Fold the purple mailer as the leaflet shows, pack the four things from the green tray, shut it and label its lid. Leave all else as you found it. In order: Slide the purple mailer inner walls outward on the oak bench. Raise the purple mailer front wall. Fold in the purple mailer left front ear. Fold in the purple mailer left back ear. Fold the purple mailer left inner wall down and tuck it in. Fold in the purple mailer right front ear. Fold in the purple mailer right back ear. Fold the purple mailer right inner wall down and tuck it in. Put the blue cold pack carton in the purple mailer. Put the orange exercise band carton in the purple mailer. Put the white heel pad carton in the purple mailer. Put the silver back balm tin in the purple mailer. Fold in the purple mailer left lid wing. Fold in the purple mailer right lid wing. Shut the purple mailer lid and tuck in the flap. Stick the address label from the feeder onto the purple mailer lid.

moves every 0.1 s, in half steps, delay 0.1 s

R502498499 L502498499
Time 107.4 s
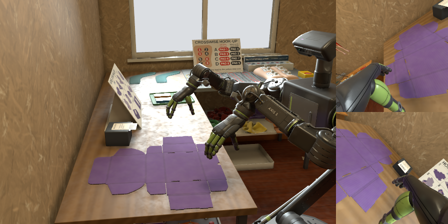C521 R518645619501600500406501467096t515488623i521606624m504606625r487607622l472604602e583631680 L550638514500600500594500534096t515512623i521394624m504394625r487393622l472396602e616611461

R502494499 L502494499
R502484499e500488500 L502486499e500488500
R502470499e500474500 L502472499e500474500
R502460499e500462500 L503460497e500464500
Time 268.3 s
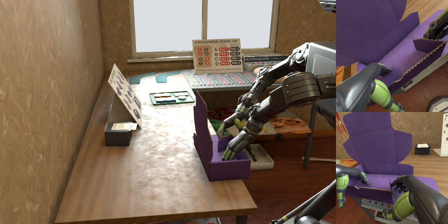C521 R573661581503570429400499495066t515509624i521593625m504586625r487586621l473588609e635615681 L573665541520598501598480506096t515513623i521395624m504393625r487393621l472396602e598572478

R454486553494508500500i500496500
R433482564487512500500i500493500
R424480569485514501500
R424480569485514501500
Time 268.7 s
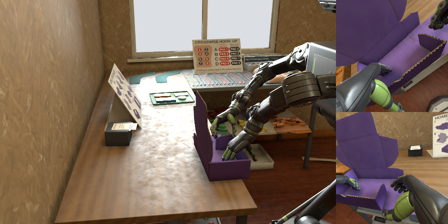C521 R564658592499567426400499500064t515508624i521589625m504586625r487586621l473588609e635608685 L573665541519598501598481506096t515513623i521395624m504393625r487393621l472396602e598572478

R425482567485514501500
R423486553488512502500
R416492532490506508500
R410500508491500511500e420470467
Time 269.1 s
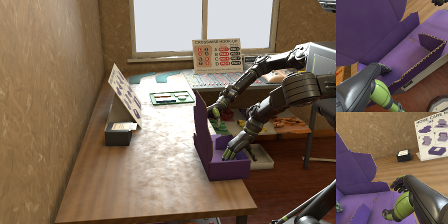C521 R548655605492559419400499510062t515508624i521586625m504586625r487586621l473588609e630600686 L573665541519598501598481506096t515513623i521395624m504393625r487393621l472396602e598572478

R402508490492494515500e412486449
R403512475495490516500
R409512467497490516500
R428512454498492513500
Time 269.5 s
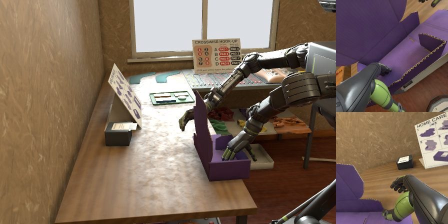C521 R527656604489552415401489506062t515508624i521586625m504586625r487586621l473588609e612596676 L572665541519598501598481506096t515513623i521395624m504394625r487393621l472396602e598572478

R461514431499496509500 Lm501500501
R487512428499498504500
R500506456
hold
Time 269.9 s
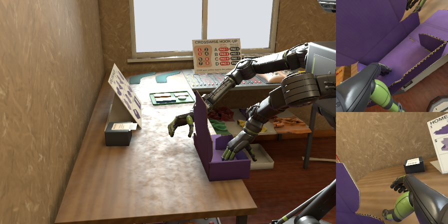C521 R517659592490550414402482501062t515508624i521586625m504586625r487586621l473588609e602601663 L572665541519598501598481506096t515513623i521395624m504394625r487393621l472396602e598572478

hold
hold
hold
hold
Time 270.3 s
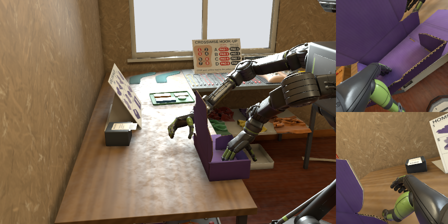C521 R517659590489550414402482502062t515508624i521586625m504586625r487586621l473588609e602602663 L572665541519598501598481506096t515513623i521395624m504394625r487393621l472396602e598572478

R501498497
hold
Lm500500502
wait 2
R523498501497500499500
R543498503497500497500 Lm500500501
R551500502494500496500
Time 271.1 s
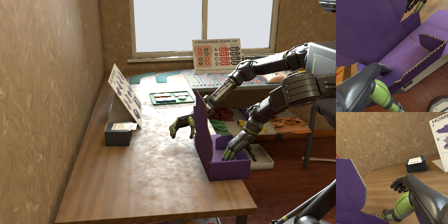C521 R520659590490549414401483502062t515509624i521586625m504586625r487586621l473588609e603603664 L572665541519598501598481506096t515513623i521395624m504394626r487393621l472396602e598572478

R551500494491498492500
R548502484491498490500t500499500
R543502476490496489500t500498500
R537504465490492489500
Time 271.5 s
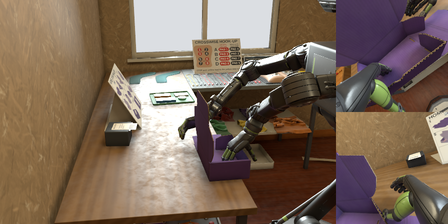C521 R530659589493545411401489502061t515510624i521586625m504586625r487586621l473588609e609604670 L572665541519598501598481506096t515513623i521395624m504394625r487393621l472396602e598572478

R530502457491488490500 Lm501500501
R520502451491484490500t500497500
R511502450492484490500t500497500
R502502449493488492500t501497500
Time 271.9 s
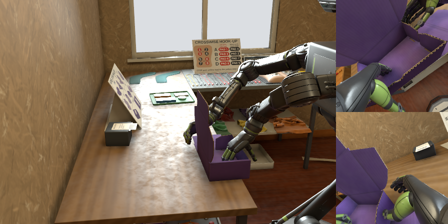C521 R536660580505538408400497493062t514508624i521586625m504586625r487586621l473588609e607604668 L572665541519598501598481506096t515513623i521395624m504394625r487393621l472396602e598572478

R496502451492492494500
R498500469
Rt501500500
hold
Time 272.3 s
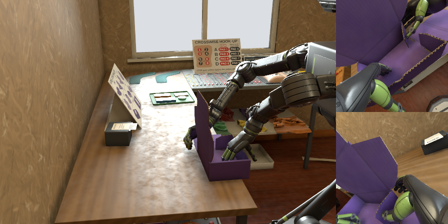C521 R536660572511534407401500488065t515506624i521586625m504586625r487586621l473588609e601604661 L572665541519598501598481506096t515513623i521395624m504394625r487393621l472396602e598572478

Rt501501500 Lm500499502
R499498498t501500500i500496500m500497500r500496500l500496500
R499498496i500488500m500488500r500488500l500487500
Rt500501500i500488500m500488500r500488500l500487500
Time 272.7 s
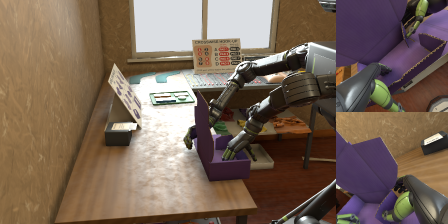C521 R536660572511534407401500488063t515506624i521583625m504584625r487584621l473585609e601604662 L572665541519598501598481506096t515513623i521395624m504393625r487393621l472396602e598572478

R499498496t500501500i500488500m500488500r500488500l500488500
R498498494i500488500m500488500r500488500l500488500
R498498494i500488500m500488500r500488500l500488500
R498498494t501504500i500497500m500498500r500495500l500497500 Lm501499501
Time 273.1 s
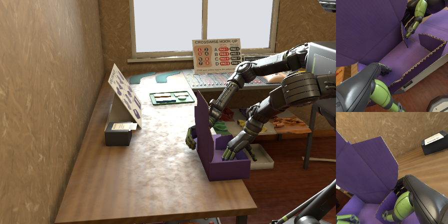C521 R536660572511534407401500488046t514506624i521566626m504567625r487567621l472567609e601604661 L572665541519598501598481506096t515513623i521395624m504394626r487393621l472396602e598572478

Rt501510500i500501499m500503499l500501500
R499498496
R499498496t501511500i500497500m500498500r500496500l500496500
R498496494t500508500i500496500m500496500
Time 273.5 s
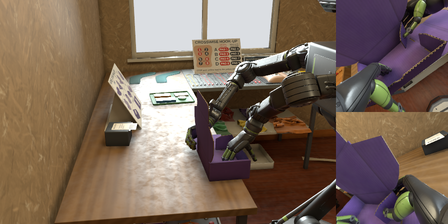C521 R535660571511534407401500489038t515513624i521565625m504567625r487564621l473566609e601604660 L572665541519598501598481506096t515513623i521395624m504394626r487393621l472396602e598572478

Rt500508500i500495500m500495500r500495500l500495500
R498498494t500508499i500495499m500495500r500495500l500495500 Lm500499500
Rt501507499i500495499m500496500r500496500l500495500
R501498496t501507499i500495500m500496500r500496500l500496500
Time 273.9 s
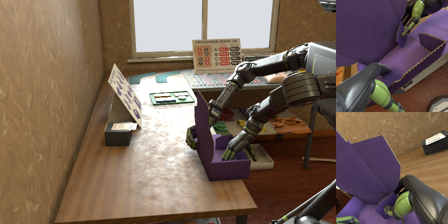C521 R535660570511534407401500489025t515520624i521558624m504561625r487557622l472559609e600604660 L573665541519598501598481506096t515513623i521395624m504393625r487393621l472396602e598572478

R501496496m500496500r500497500l500497500
R499496496t500506500i500497500m500496500r500496500l500497500
Rt500507499i500496499m500496499r500496500l500496500 Lm500500502
Rt501509499i499494499m500496500r500496500l500496500
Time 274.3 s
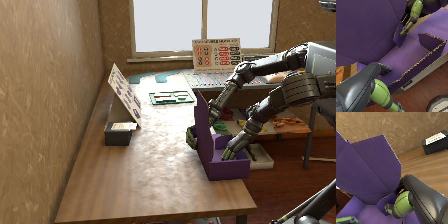C521 R534660570511534407401500489016t515525624i521554625m504556625r487553622l472555609e600604660 L573665541520598501598480506096t515513623i521395624m504393624r487393621l472396602e598572478

R501498497t501509498i499494499m500496499r501497499l500496500
Rt501509498i499493498m500496499r501496498l500497500
Rt500509498i500491497m500495499r501496498
R504500499t500503500i500497499m500499500r500498500
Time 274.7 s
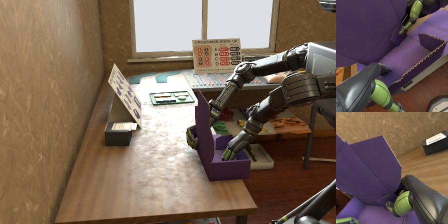C521 R534660570511534407401500489004t516532623i520551625m504552624r487551621l472550610e600604660 L572665541520598501598480506096t515513623i521395624m504394625r487393621l472396602e598572478

R503500503t500498500i500502500m500502500r500501501l500501500
R502500508t500495500i500504500m500505500r500504500l500503500 Lm501499502
R501498510t500494500i500506500m500506500r500505500l500504500
R500498513t500489500i500518500m500514500r500516499l500515500
